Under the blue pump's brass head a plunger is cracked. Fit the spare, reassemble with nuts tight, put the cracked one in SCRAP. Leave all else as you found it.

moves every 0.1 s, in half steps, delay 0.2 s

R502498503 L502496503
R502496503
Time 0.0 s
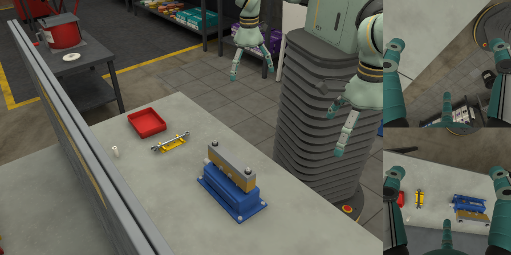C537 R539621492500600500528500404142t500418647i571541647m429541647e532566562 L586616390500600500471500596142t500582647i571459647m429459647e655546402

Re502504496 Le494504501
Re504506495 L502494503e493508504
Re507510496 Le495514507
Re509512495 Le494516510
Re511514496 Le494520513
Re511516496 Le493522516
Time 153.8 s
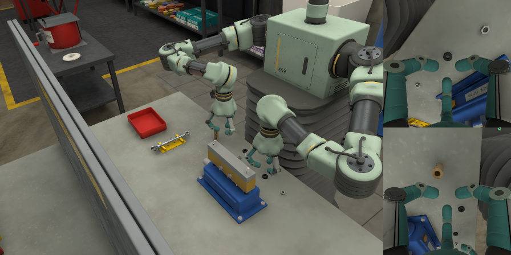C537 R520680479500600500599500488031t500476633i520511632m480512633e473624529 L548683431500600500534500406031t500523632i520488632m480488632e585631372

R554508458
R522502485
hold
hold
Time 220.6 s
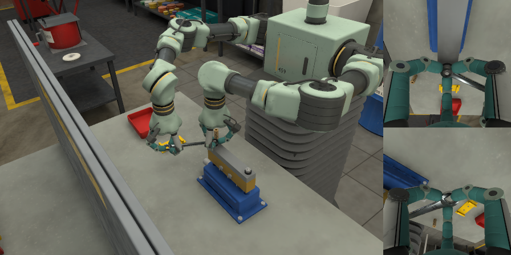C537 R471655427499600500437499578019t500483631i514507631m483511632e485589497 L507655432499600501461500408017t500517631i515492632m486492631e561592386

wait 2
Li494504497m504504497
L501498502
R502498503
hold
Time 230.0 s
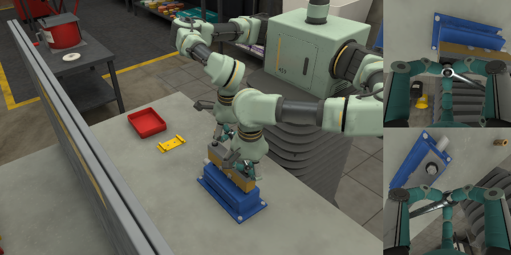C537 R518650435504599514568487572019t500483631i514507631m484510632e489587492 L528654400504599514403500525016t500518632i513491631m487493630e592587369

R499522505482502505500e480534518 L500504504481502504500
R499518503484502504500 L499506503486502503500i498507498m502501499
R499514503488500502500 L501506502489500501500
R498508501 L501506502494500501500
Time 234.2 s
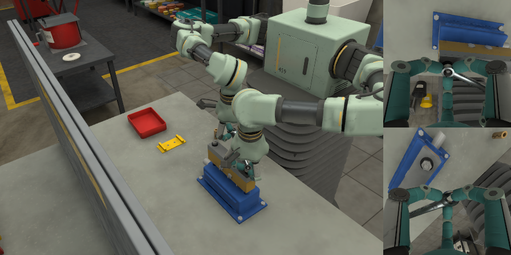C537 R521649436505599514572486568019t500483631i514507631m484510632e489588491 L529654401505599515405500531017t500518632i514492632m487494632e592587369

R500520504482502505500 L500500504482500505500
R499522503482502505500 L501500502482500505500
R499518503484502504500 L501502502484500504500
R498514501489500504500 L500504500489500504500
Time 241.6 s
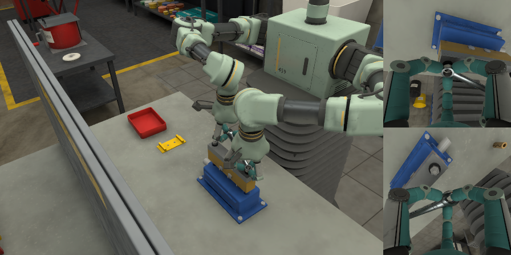C537 R518649434504599515566486574019t500483631i514507631m483510632e490586491 L529653400503599515403500523017t500518632i515492632m487493632e593587368

R496498505 L498498504
R499498505 L501498506
R502498508 L504498507
R503500510 L503498510
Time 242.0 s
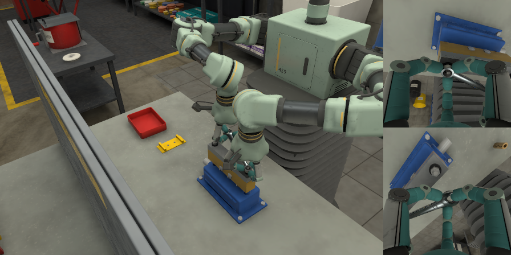C537 R517649434504599515566486574019t500483631i514507631m484510632e490587491 L528654400504599515403500523017t500518632i515492631m486493632e592587369

R501502511497502502500 L503500510498500501500
R501506511492502502500 L502500508494500501500
R500512509488502502500 L501498506488500502500
R500516509486502503500 L501498506483500503500
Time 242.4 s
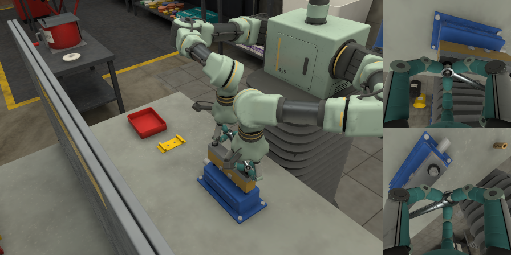C537 R517650435503599515566487574019t500483631i514507631m483510632e489587492 L528654401503599515403500523017t500518632i515492631m487493632e592587369

R500520507481500504500 L500500504481500504500
R500520504481502504500 L502502503482502505500
R499518503483502503500 L501502502484502504500
R499514503 L501502502t500495497i496505497
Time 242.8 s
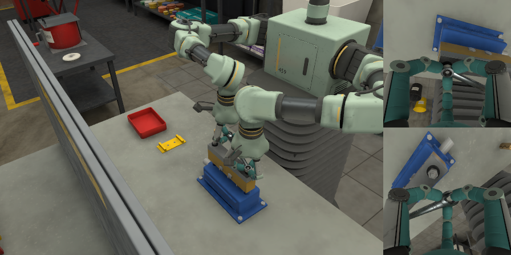C537 R517652435502600508567493574019t500483631i514507631m483510632e487589494 L528654401502600508403500522017t500518632i515492632m487493632e591585369

R499508503494502501500 L501500502494500501500t500497498i497504498m501501499
L501500502
Lt500496498
hold
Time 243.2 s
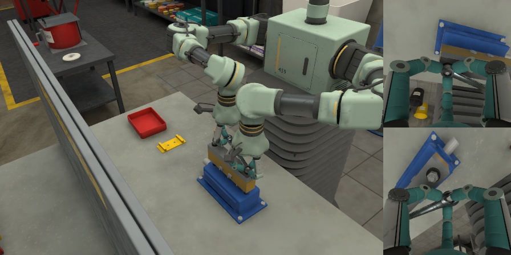C537 R517655435500600501567499574019t500483631i514507631m483510632e485592497 L528655400500600501403500523017t500518632i515492632m486493632e591585370

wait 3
L499498503
hold
hold
R515498505500512500500t500504498i495503498m509490493 L499498503498512501500t500495497i496505497m503501498
R531498510500526500500i494503498m509489492 L499498503498526501500t500494497
R551498512500542500500 L499496503498542501500
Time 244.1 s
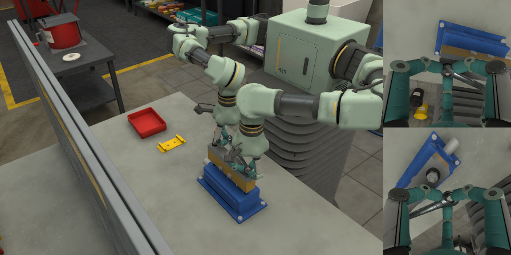C537 R517655435500600500567500574019t500483631i514507631m483510632e484592497 L528655400500600500403500523017t500518632i515492632m486493632e591585370

R566498511498554501500m508490493 L499496503500554500500i495505497m503502498
R576498507498562501500 L500496504500560500500
R583498503500566500500t500504497 L500496504500564500500
R585496495500566500500i494505498 L502496503500564500500i494506496m504503497
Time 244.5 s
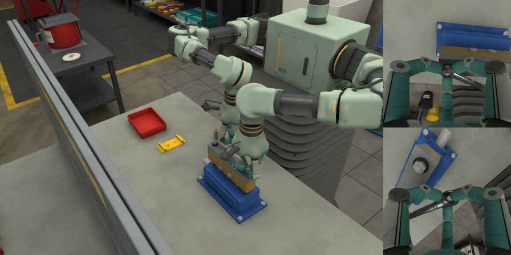C537 R523656436500600500579500562018t500483631i514506631m484510631e485594495 L528655400500600500408500540017t500517631i515492632m486492631e590584370

R584496489500566500500m508489493 L502496503500566500500t500495497m506503497
R583496480499566498500e540532445 L500496504500564500500t500494496i492507494m507504496
R582496474499568498500 L500496504500566500500t500495497i493506495m505503497
R580496466499568498500 L501496502500564500500t500496497i494503496
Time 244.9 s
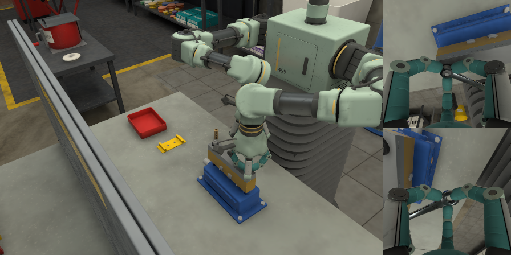C537 R535656435500600500595500532018t500483631i515505631m485510631e490597488 L528655400500600500427500569017t500516631i515492632m486492631e590583370

R575498462500568500500i493507499m506490494 L501496502500566500500i492503496m506504496
R571496455500566500500 L501496502498564501500t500495497m507505495
R567498448500566500500 L501496502498564501500i491503495
R560496443500568500500 L501496502500564500500m508506495
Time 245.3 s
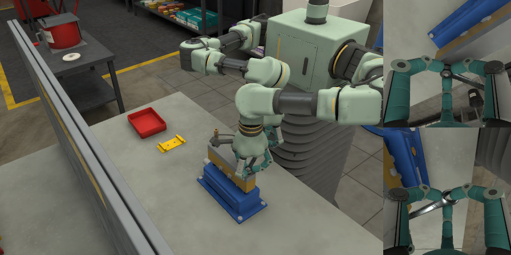C537 R547656431500600500600500497018t500482631i515505631m485509631e497601479 L528655400500600500456500590016t500516631i516495632m486492632e590582371

R555496439498566501500 L499496503500564500500
R545496442498560501500 L499496503500558500500
R536498447498550501500i492507498m507489493 L499496503500548500500
R528498456498540501500 L499496503500538500500
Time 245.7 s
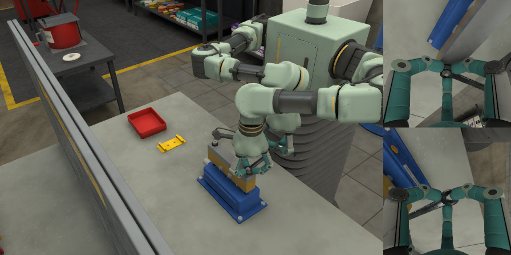C537 R556656423500600501593500463018t500482631i516504631m485509631e506603471 L528655400500600500489500599016t500516631i515495632m486492632e590581371

R521498467500530500500t500506497m506490494 L499496503500528500500
R512496481 Li491502495m508505494
hold
R504496495498506501500
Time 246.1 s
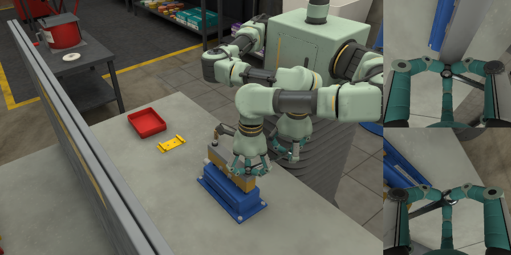C537 R561656415500600500582500442018t500482631i515504631m485509631e513604466 L528655400500600500513500599016t500516631i515495632m486492632e590580371

hold
hold
Li491501495
L502496503500500500500
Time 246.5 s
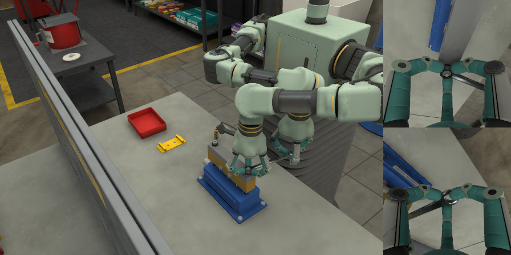C537 R561656414500600500579500439018t500482631i515504631m485509631e514604465 L528655400500600500516500599016t500516631i515495632m485492632e590580371

R504498495500504500500 L502496503500504500500
R507498492500508500500 L501496502500506500500
R506496490 L501496502500506500500
R505496493
Li490500495
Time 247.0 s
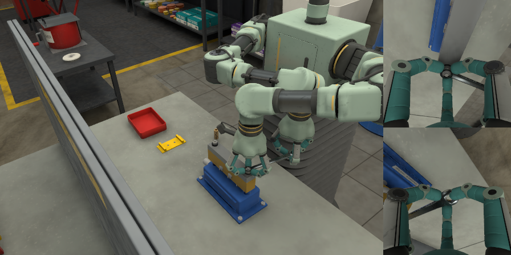C537 R561656413500600500578500438018t500482631i515504631m485509631e515604465 L528655400500600500518500598016t500515631i515494632m485492632e590580371

hold
hold
R496498516500486500500i493508499m505492495 L501496502500482500500
R488498532500470500500 L501496502500468500500t500497498i492500496m508505495
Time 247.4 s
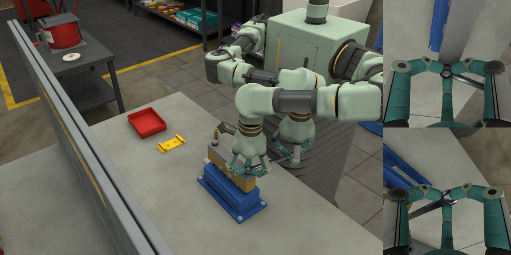C537 R561656413500600500577500436018t500482631i515504631m485508631e515604464 L528655400500600500520500598016t500515631i514494632m485492632e590580371

R488496535500470500500t500505497i494507499m504492496 L501496502500468500500m507505496
R490494527m505492496 L502494503i492498497
R496490516t500503498i496505499 L502490503
R499486510 L502486503
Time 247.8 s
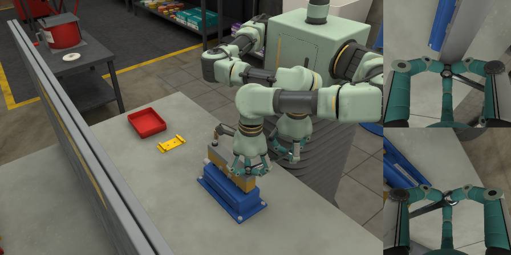C537 R560656416500600500585500447018t500483631i514506631m484510632e513603466 L528655400500600500507500600016t500516631i515494632m485492632e590580371

R501484506 L501482502t500497498
R498478508500500500500 L500478504500496500500
R487466526500490500500i497505500 L496466514500488500500
R471456551500478500500 L490456527498476501500
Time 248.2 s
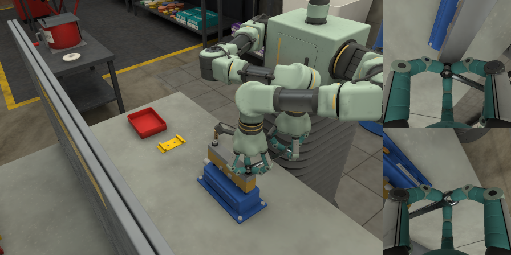C537 R560654417500600500586500449018t500483631i514506631m484510632e511602467 L528654400500600500505500600016t500516631i514493632m485492632e590580371

R447462588498458501500e425482559 L477462545500456500500
R423474620500444500500m505492495e398486588 L469474562500440500500
R403488636500432500500t500502499 L464488574500428500500
R390494641500426500500 L461494577500424500500
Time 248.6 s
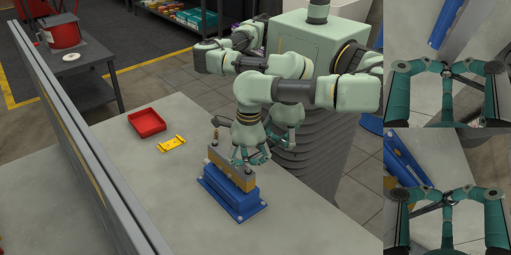C537 R555649425500600500592500461018t500483630i515507631m484510632e506599471 L526648404500600500491500600016t500516631i514493632m485492632e588577373

R384496635500424500500 L464498578500422500500e435500535
R380498629500422500500 L464498578500422500500t500498499i491498496m507505495
R374498618503422501500 L465498580500420500500
R369498609503422501500 L465496580500420500500
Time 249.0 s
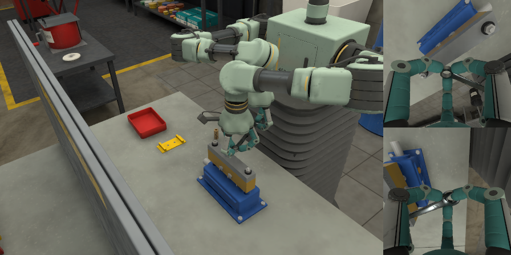C537 R538648446500600499600500500019t500483631i515507631m484510632e488597490 L520647416500600500453500588017t500516631i515493632m485492632e579577378

R368498599502424499500 L462496579500420500500
R366498588500424500500 L462498579500420500500m507504495
R365498577500424500500 L462498579500420500500t500496498i497504498m505502497
R366496567500422500500 L464498578500420500500i498505498
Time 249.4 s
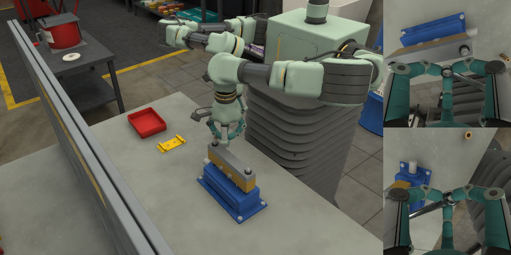C537 R518648463500600500591500541019t500483631i515507631m484510632e476593515 L514647428500600500420500560016t500517632i510488631m487493631e569577384

R367496558501422502500 L464498578500422500500
R370496547501422502500 L466498577500422500500i499506498
R375498535499422503500 L463500576501422502500
R379500526499422503500 L463500576501422502500
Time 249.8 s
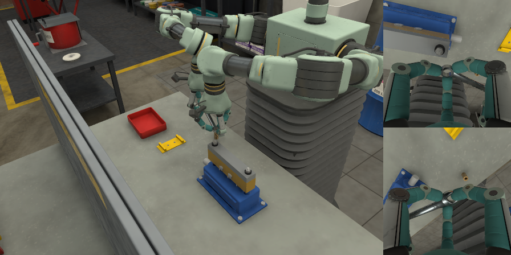C537 R497648474501600500566499575019t500483631i515507631m484510632e472589537 L508647440501600500402501522016t500517632i511489631m487493631e560578392

R385508517499422503500 L465508575501422502500i499507497m504502497
R391514511499422503500i495504499 L465516575500422500500
R400526502501422502500 L465528575500420500500
R406536496501422502500 L463538576500420500500
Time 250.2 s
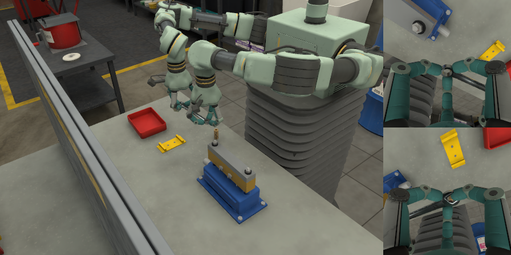C537 R477649478500600500529500596019t500483631i515507631m484510632e473587548 L501648452500600500402500480016t500518632i511490631m487493631e551580401

R416548490501422502500i496504499m506492495 L464550578500422500500t500495497i499507498m503502498
R425558485498422501500 L466558577501422502500
R437562483498422501500 L466562577501422502500
R447564480498422501500 L465564575501422502500
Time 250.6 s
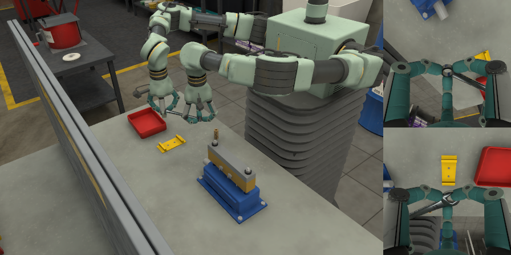C537 R462655478500600500487500599019t500483631i514507631m484510632e472588548 L495655464501600500419500441016t500518632i512490631m487494631e543585411

R456564479499422503500 L465564575500422500500i499507498m503501499
R467564478499422503500 L465566575500422500500
R476564479499422503500t500502500 L463566576500422500500
R486564480501422502500 L465568575499422503500
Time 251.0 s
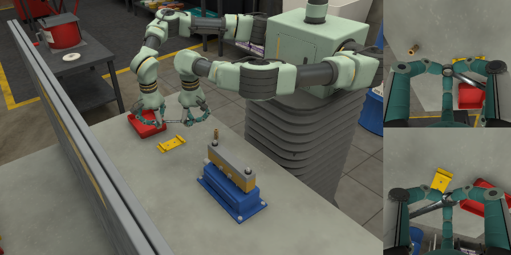C537 R453666475500600500447500585018t500483631i514507631m484510632e471593543 L489665476501600500451500413016t500519632i513491632m487494631e536595422

R496570484501428502500 L467574572499428503500
R502578487500438500500t500502499 L473580562499436503500
R505584493500456500500 L481584543500456500500
R504584495 L491584524500474500500
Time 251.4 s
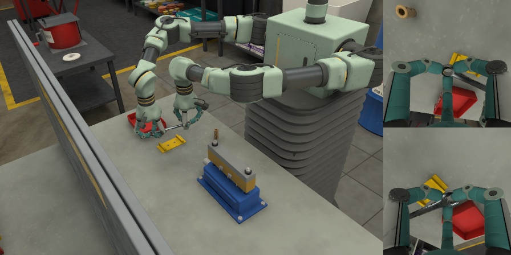C537 R451677472500600500418500557018t500483631i514507631m484510632e471599538 L483676487500600500490500401016t500519632i513492632m487494631e532604435

R503570498 L499572510
R503550498 L504554502
R503528498 L505532501
hold
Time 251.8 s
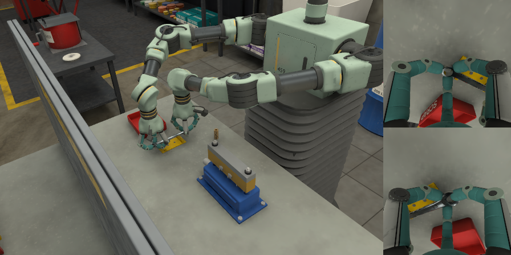C537 R451690472500600500410500543018t500483631i514507631m484510632e471606536 L481689491501600500506500400016t500519632i513492632m487494631e531614443

L505504501501502502500
hold
L504498500
hold
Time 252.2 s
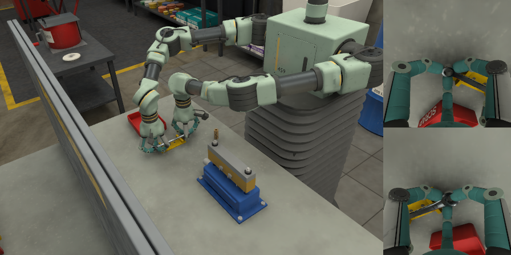C537 R451692472500600500410500543018t500483631i514507631m483510632e471609535 L481692491500600500506500400016t500519632i513492632m487494631e531617444

R502496499500500500500i498502500m505494497 Lt500493496i499506497m502501499
Rt500501500i499501500m502498499
Rt500499500i501500500m499500500
Rt500498500i502501500m498501500
Rt500496500i503502500m497501500
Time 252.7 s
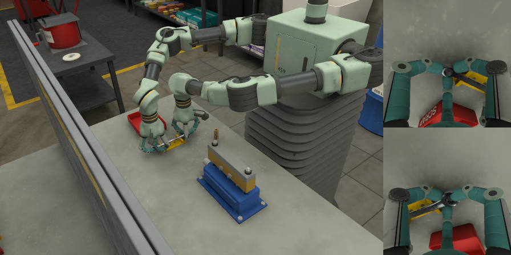C537 R451692472500600500409500542018t500483631i514506631m483510632e471609535 L481692491500600500506500400016t500519632i513492631m487494631e531617444

Rt500496500i505503501m497502500
Rt500496500i505504501m497502500
Rt500498500i504503501
hold
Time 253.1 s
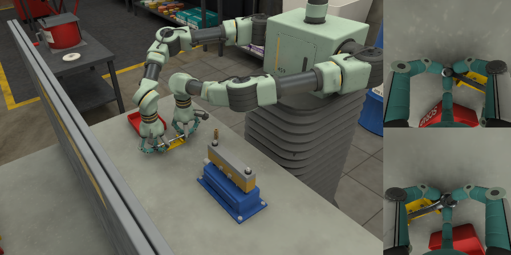C537 R451692472500600500409500542026t500479632i517508631m480512632e471609535 L481692492500600500506500400016t500519632i514492631m487493631e531617444

Ri501500500
Ri500500499
hold
Rm500499499
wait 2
Li497506497m501502499
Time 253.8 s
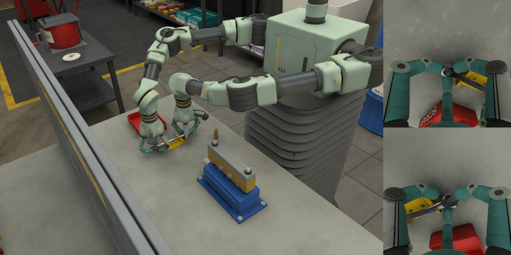C537 R451692472500600500410500543031t500477632i519510631m478513632e471609535 L481692491500600500505500400016t500518632i514492632m487493631e531617444

hold
R505496497m501499500
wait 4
Lt500495497i498504498m501501500
Lt500498499i499502499m500501500
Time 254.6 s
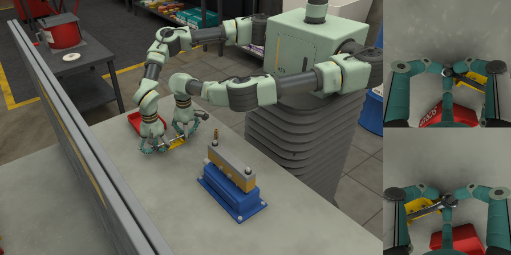C537 R451692471500600500410500543030t500477632i519510631m479513632e471609535 L481692491500600500505500400016t500518632i514492632m487494631e531617444

L503496501t500501500i501500500m499500500
Lt500502500i502499500m498499500
Lt500503500i504499500m497498500
Rm500501500 Lt500504500i504498500m497498500
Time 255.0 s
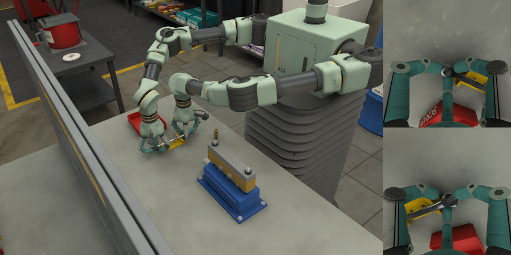C537 R451692471500600500410500543030t500477632i519510631m479513632e471609535 L481692491500600500505500400018t500520632i514491632m486494632e531617444

Ri501501501m501500500 Li503499500m497498500
Rt500499500 Lt500501500i503499500m496497500
Rt500499501i501502502m500499501 Li502499501m497497501
Ri501502501
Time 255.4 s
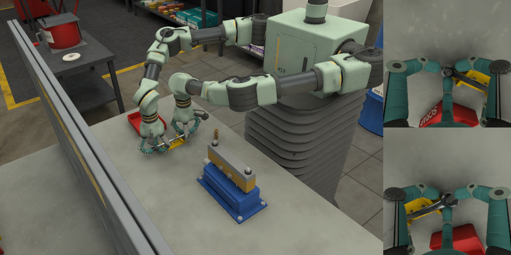C537 R451692471500600500410500543030t500477632i520510631m479513632e471609535 L481692492500600500505500400026t500524632i518489632m483492632e531617444

R503494501t500499501
R503484501
R503472501 L503494498
R504462500 L503484498
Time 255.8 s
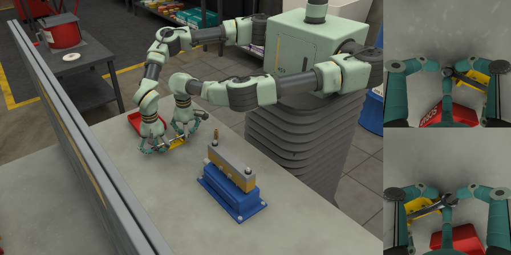C537 R451692471500600500410500543032t500476632i521512632m479512633e471609535 L481692492500600500505500400029t500523632i519489633m481489632e531617444

R504456500 L503472498
R504456500 L504462500
R503454501 L506454499
R503454501 L515428489
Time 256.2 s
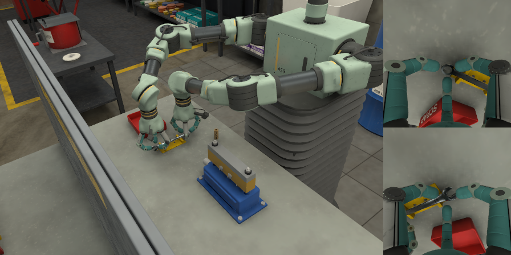C537 R451687471500600500410500543032t500476633i521512632m479512633e471606535 L481690491500600500505500400029t500523632i519489633m481489632e531616443

R503454501 L530402476
R502454499 L561400449
R510456501500506500500 L594414423e531444374
R542468508500528500500 L617432403e544460355
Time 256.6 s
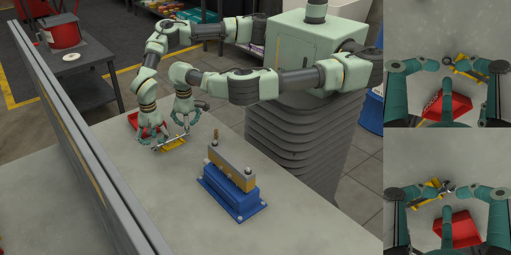C537 R451680471500600500410500543032t500476633i521512632m479512633e471602536 L483679490500600500505500400029t500523632i519489633m481489632e531610440

R580482519500556500500 L629442392
R609492530500576500500 L631446391
R624496535500588500500 L634448391
R629500537500592500500 L634450391
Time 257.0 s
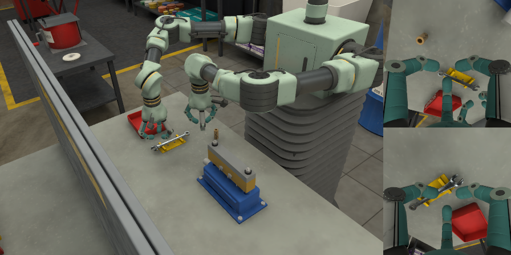C537 R458676473500600500418500557032t500476633i521512632m479512633e471599539 L500668475499600500505500400029t500523632i519489633m481489632e536601419

R629500537500594500500 L634450391
R628500535499594498500 L633450390
R628500535499594498500 L633450390
R628500535501594497500 L633450390
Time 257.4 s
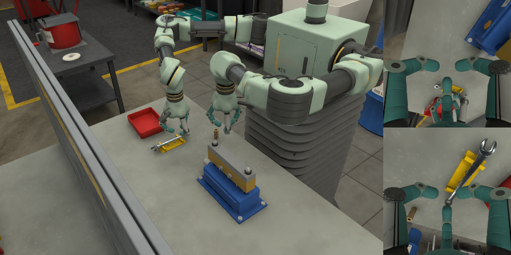C537 R477676478499600500454500589032t500476633i521512632m479512633e471600546 L520660458499600500505500400029t500523632i519489633m481489632e549596398

R628500535502594499500 L634448391
R630500534500594500500 L634450391
R623500533500588500500 L625452396
R590500525500566500500 L593466424
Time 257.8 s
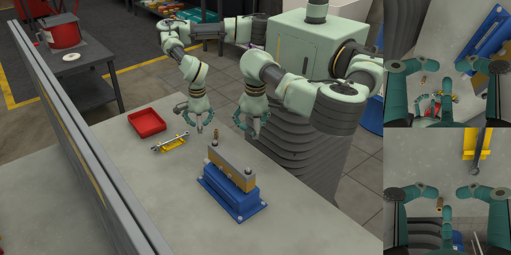C537 R497677483500600500502500600032t500476633i521512632m479512633e470605547 L540652441499600500505500400029t500523632i519489633m481489632e568591380

R552498514 L554478458
hold
hold
L501498502
